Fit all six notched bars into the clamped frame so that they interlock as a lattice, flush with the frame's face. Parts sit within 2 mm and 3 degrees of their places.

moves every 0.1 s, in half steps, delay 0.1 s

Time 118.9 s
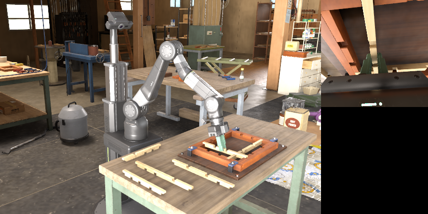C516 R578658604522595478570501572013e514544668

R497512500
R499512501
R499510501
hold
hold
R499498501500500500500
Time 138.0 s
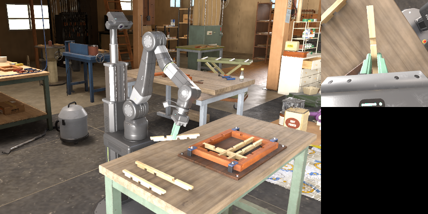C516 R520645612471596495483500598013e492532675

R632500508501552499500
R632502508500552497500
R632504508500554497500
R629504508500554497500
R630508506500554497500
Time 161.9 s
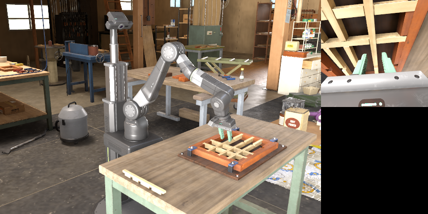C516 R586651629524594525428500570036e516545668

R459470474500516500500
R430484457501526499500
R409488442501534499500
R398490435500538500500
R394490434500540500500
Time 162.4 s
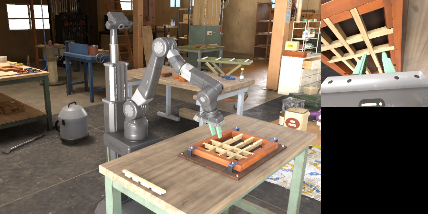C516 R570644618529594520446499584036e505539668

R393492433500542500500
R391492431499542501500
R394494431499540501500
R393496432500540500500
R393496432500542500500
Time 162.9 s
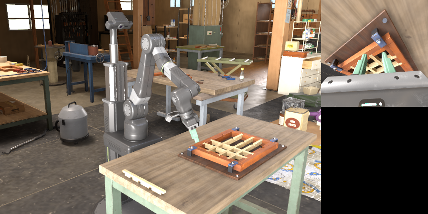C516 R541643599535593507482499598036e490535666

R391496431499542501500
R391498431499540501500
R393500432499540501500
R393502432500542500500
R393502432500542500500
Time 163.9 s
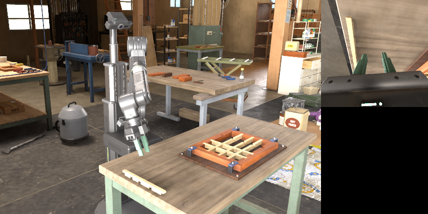C516 R482644561530593480556500583036e471537652

R431504459499526501500
R459502477500516500500
R481498490500508500500
hold
hold
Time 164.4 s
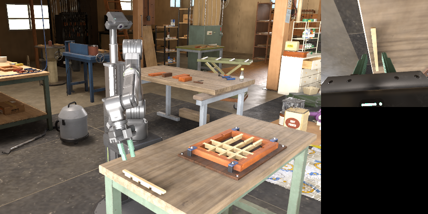C516 R468645553526593475570500572036e466541646

hold
hold
hold
R503500506
hold
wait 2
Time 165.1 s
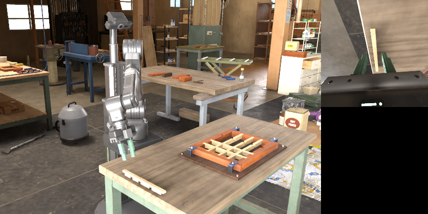C516 R469645553526593475570500572036e466540646

R508502497
R518508487
R539520465
R557532447
R565544441
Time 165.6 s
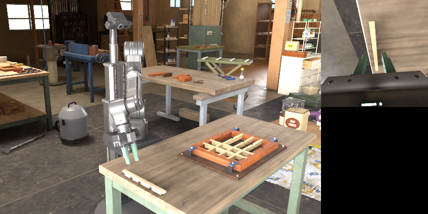C516 R475648548526593475570500572036e468543642

R561548445
R542552463
R520554483
R506542497
R501524501
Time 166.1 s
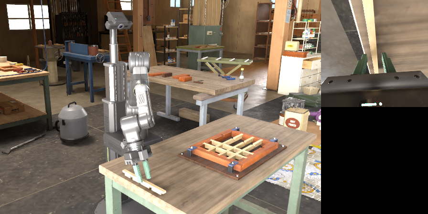C516 R486663537526593475570500572036e475554629

R500510503
hold
hold
R500496503500500500464
hold
hold
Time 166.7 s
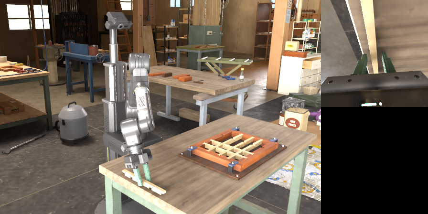C516 R486665537526593475570500572035e475555627

hold
hold
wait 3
R500484503
R500466503
R500438503
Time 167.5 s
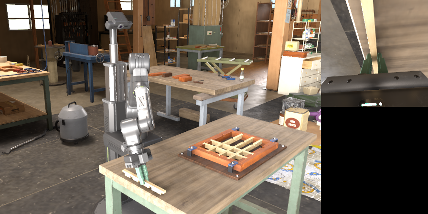C516 R486664537526593475570500572013e475555628

R501422504
R510428510500494500500
R526450519500484500500
R552472539500464500500
R576486562500446500500
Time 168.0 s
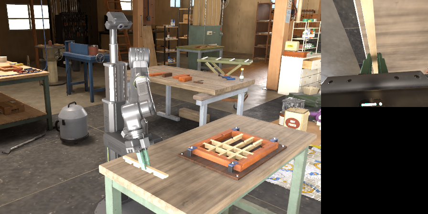C516 R488648539527593477566500575013e475549635

R593492579500434500500
R603492586500426500500
R606492589500424500500
R606494589500424500500
R605494587500422500500
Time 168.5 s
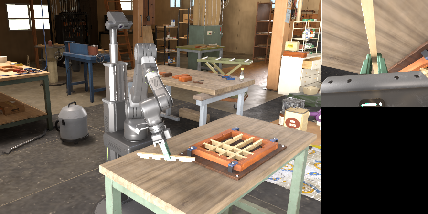C516 R513645559535593496510500600013e483545642

R603494589500422500500
R602496587500424500500
R600496586500424500500
R600498586501424501500
R599498587501424501500
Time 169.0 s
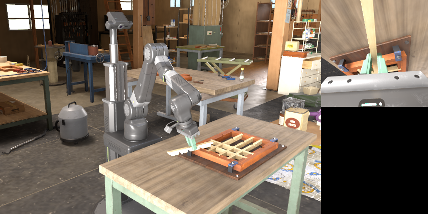C516 R541644582528594520441500581013e496545647

R598500586500424500500
R596500585501424499500
R596502582501424499500
R598502580500424500500
R596504582499424499500
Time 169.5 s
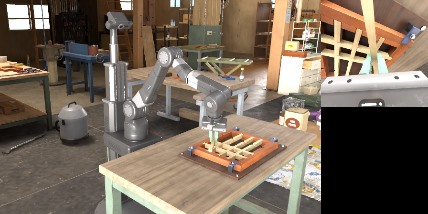C516 R568645605507594534402500521013e514551653

R595504580499424499500
R595504578500426500500
R595504575500428500500
R583506566501434499500
R567506554501446499500
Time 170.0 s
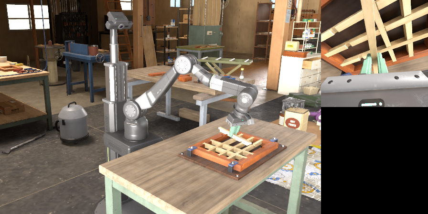C516 R595646626482594530413499451013e535562663

R542514532501466499500
R519522515499484499500
R504524504
R497522503
R497514500501500499500
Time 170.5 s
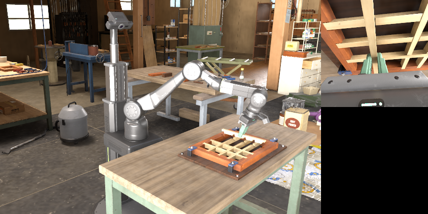C516 R606651634475594523430499428013e545570668

hold
hold
hold
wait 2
R493498499
hold
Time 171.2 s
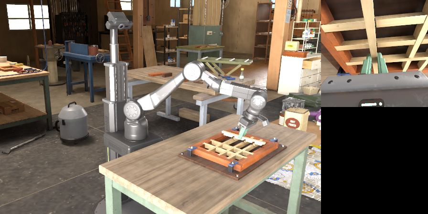C516 R606653634475594524430500428013e545570668

hold
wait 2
R497504500
R497508500
R499510499499500501500
R499510499
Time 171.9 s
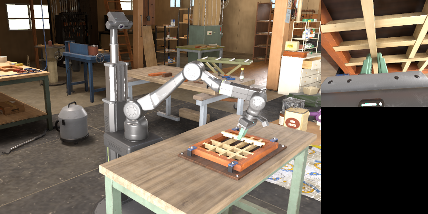C516 R605654634475594524430500428013e545570668

R497510500500500500500
R497510500
R496506501
R493506504
R490506504
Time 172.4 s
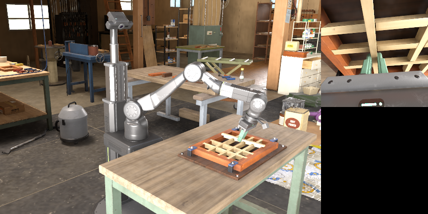C516 R605656634475594524430500428013e546572668

R492508503501500501500
R496508501
R497510500500500503500
R497510497
R497512497501500501500
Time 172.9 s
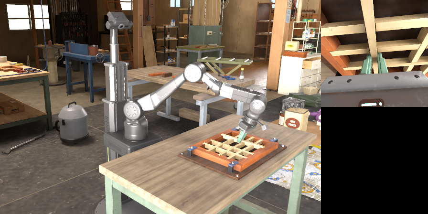C516 R605658634474593525430499429013e546573667

R496510499
hold
hold
R497498500500500500500
hold
hold
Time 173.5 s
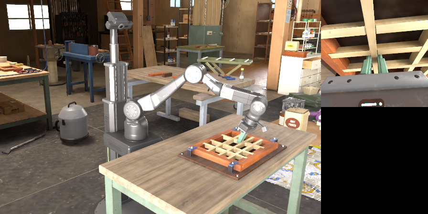C516 R605659634474593526430500429013e547573667

hold
R497498500
hold
hold
hold
R497498500500500500519
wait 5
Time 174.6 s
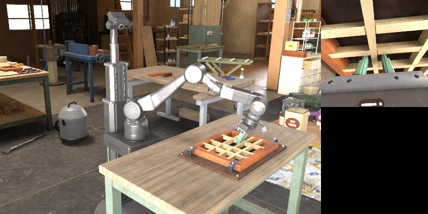C516 R605659634473593526430500428032e547573667

R497496500500500500504
R497488500
R497476500
R497450500
R496428499499500499500
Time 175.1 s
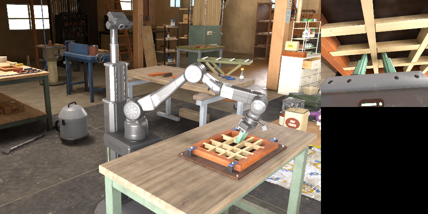C516 R605657634473593526430500428036e546573667

R490426496491500492500
R481434490483500483500
R467428479468500467500
R454416470454500453500
R447408468450498449500
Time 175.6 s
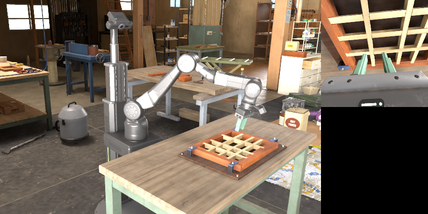C516 R602639632487598513430500429036e534556673

R454418472455498454500
R470444479470500468500
R486470489484500482500
R494490494493500493500
hold
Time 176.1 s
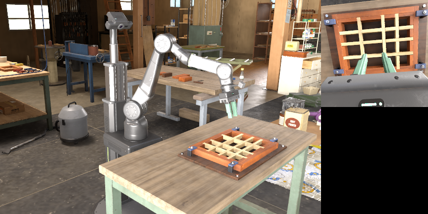C516 R592621625521596480430500428036e506535684

R499498501
hold
hold
hold
hold
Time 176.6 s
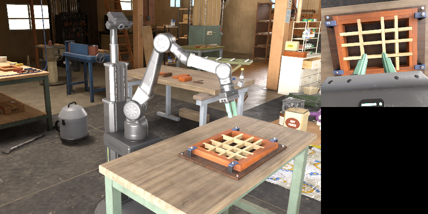C516 R592621625522595479430500428036e505535684

hold
hold
hold
hold
hold
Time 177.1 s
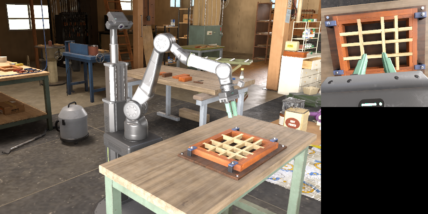C516 R592621625522595479430500428036e505535684

done
